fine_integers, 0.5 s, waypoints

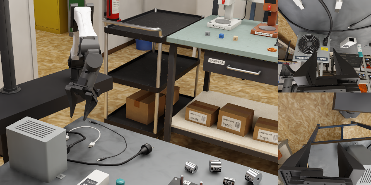R 257 -464 182, -3 1 -100, 2 100 1, 75. L 448 -56 133, 20 -66 -72, 91 40 -11, 46. Camera 1423 -945 793, -57 72 -40, 77 63 4
25692,-46417,18211,-332,-31159,-171,7500,44836,-5614,13296,13181,21085,-6550,4600

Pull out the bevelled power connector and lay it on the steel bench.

25693,-46416,18211,-332,-31159,-171,7500,47692,-9806,10472,15249,17605,-7547,4600
